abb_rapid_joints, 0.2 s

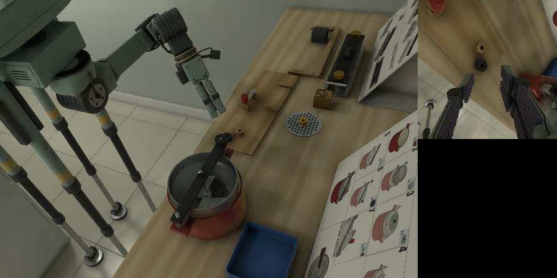R joints -84 86 58 135 -100 -87 86, 611 48 113, 43 -26 -87, 55 -68 48, 42. Torso joints 611. Base. Camera 912 -608 728, -32 62 -71, 94 30 -16
MoveAbsJ [-84.0,86.5,58.3,135.0,-99.8,-86.7,86.3], vmax, fine, tool0;
g_MoveTo 41.5;
Set_torso [610.7];
Set_base [0.0,0.0,0.0];

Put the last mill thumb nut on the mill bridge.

MoveAbsJ [-76.9,92.8,63.3,129.0,-101.4,-90.3,84.2], vmax, fine, tool0;
Set_base [0.1,0.1,0.0];
